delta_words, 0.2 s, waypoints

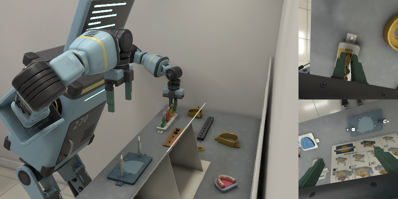R -96 359 941, 0 100 0, 39 0 92, 110. L 138 642 1580, 0 100 1, 93 0 -38, 13. Base. Camera 693, 0 35 94, 100 0 0

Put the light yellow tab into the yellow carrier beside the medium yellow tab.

R right 0 L down 1 tipaway 0 open 5 B500500500
